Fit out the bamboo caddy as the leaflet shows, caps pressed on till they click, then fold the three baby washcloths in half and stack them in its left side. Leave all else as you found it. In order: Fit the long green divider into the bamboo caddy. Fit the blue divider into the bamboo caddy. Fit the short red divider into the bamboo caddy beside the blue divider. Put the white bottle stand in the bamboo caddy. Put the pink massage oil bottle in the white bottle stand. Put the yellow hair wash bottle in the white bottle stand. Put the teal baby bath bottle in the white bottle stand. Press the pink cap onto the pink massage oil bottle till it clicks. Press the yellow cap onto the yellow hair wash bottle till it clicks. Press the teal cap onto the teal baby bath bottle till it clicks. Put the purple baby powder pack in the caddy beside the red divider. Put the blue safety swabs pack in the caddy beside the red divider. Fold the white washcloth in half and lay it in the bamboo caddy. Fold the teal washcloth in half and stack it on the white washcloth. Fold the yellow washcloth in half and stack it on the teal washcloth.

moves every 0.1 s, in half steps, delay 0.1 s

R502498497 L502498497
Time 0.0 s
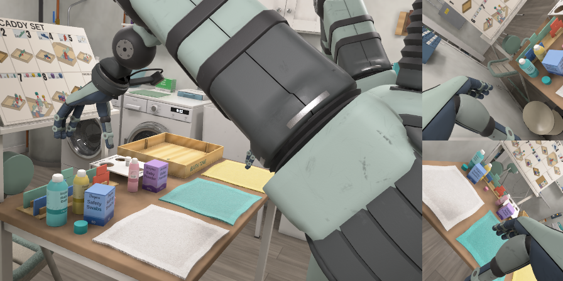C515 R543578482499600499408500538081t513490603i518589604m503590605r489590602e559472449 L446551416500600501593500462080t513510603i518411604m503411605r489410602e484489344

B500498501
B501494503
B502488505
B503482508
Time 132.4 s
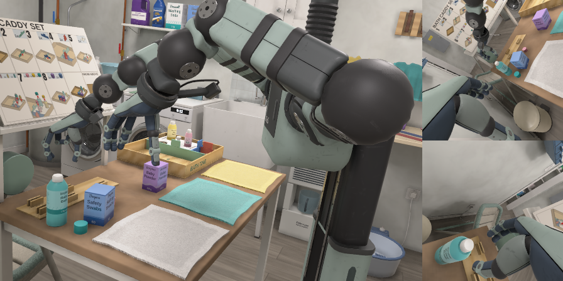C515 R416580462500600500400500495045t512511604i520568606m505569605r492534555e491496502 L471551403500600500578501437080t513510603i518411604m503411605r489410602e542512349

R500522493e489530498
R501518503e493522500
R502512504
R503506502
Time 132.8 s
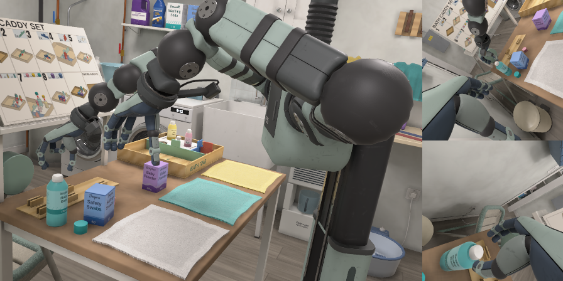C515 R415584460500600500400500494045t512511604i520568606m505569605r492534555e489502500 L471551403500600500578500437080t513510603i518411604m503411605r489410602e542512349

R503502502
hold
hold
hold
hold
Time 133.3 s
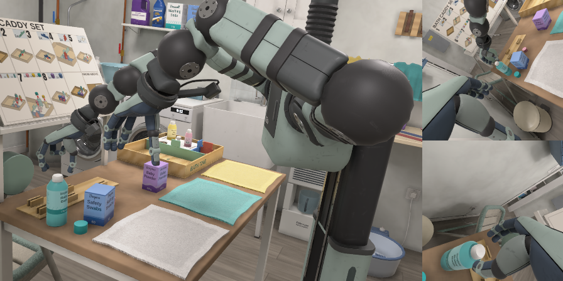C515 R415585460500600500400500494045t512511604i520568606m505569605r492534555e489503500 L471551403500600500578501437080t513510603i518411604m503411605r489410602e542512349

R501498505
R502498508
hold
hold
hold
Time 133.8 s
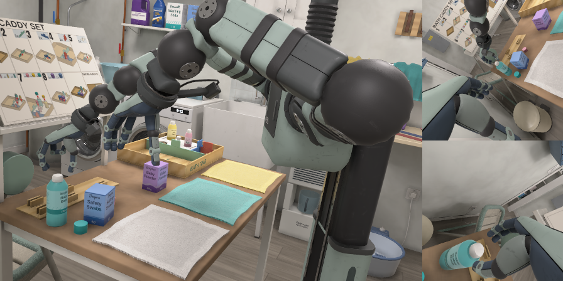C515 R415585461500600500400500494045t512511604i520568606m505569605r492534555e489502501 L471551403500600500578501437080t513510603i518411604m503411605r489410602e542512349

R502502501
R502504501i500499500m500499500
R502508501
R502510501t500501500m500498500
R503512499t500505500i500498500
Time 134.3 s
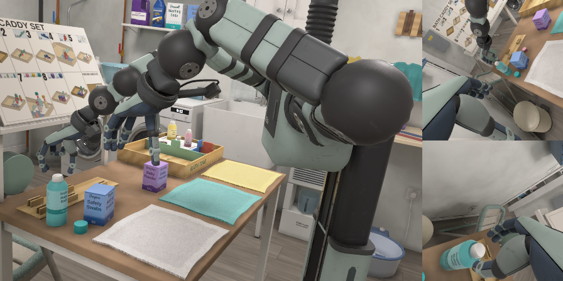C515 R415586460500600500400500494045t512511604i520568606m505568605r492534555e488503500 L471551403500600500578501437080t513510603i518411604m503411605r489410602e542512349

R503512499t500502500m500498500
R502512501t500503500i500498500m500498500
R502510501t501500500
R502506501t501500500
